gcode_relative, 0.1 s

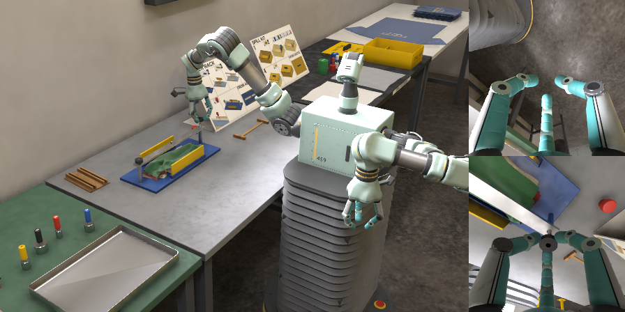R 66 -615 954, 0 11 -99, -100 -9 -1, 25, tips 0 -19 146, 19 11 146, -18 11 146. L 405 221 971, 0 0 -100, 0 100 0, 31, tips 0 23 147, 20 -12 147, -21 -12 146. Base. Camera 1580 598 1822, -73 -50 -48, -57 82 0

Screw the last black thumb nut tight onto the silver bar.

T1 G91 G1 X0.2 Y-0.3 Z-1.5 A0.0 B0.0 C0.0 S10.5
T2 G91 G1 X0.0 Y0.0 Z0.0 A0.0 B0.0 C0.0 S31.6
